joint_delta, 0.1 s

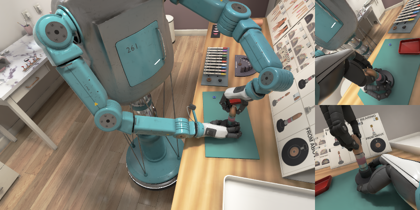R joints 25 4 -60 59 38 1 49, 440 126 21, 1 86 -51, 99 4 10, 67, tips 16 14 125, 22 91 128, 5 101 125. L joints 72 12 -85 49 101 -101 -132, 449 129 127, 1 0 -100, 99 17 1, 19, tips 15 -27 124, 24 -61 125, 7 -62 125. Torso joints 402. Base. Camera 663 -383 719, -56 42 -71, 70 70 -14

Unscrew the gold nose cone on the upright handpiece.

R501499500499502493502485t504530493i495491501m503479500 L471595543598555623739485t502488497i499507498m499507497
